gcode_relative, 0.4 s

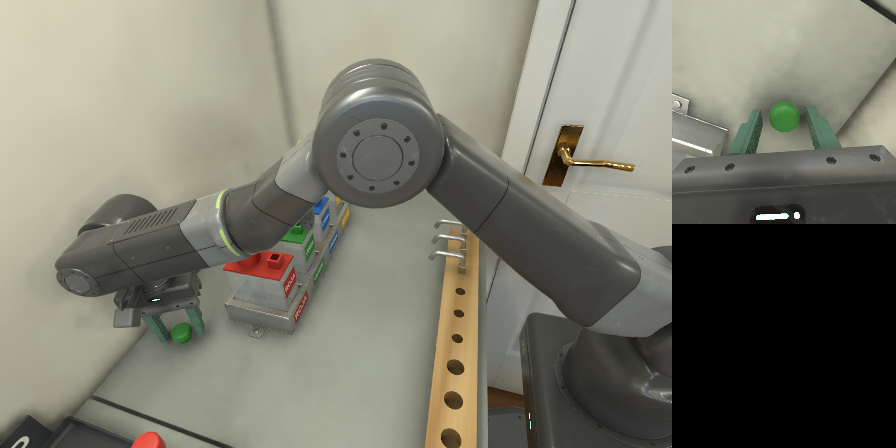R 745 124 23, 0 0 -100, 86 51 0, 51. Base. Camera 342 376 516, 29 -74 -61, -95 -32 -7

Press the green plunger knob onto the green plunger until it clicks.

G91 G1 X0.1 Y0.1 Z-0.3 A0.0 B0.0 C0.0 S19.7
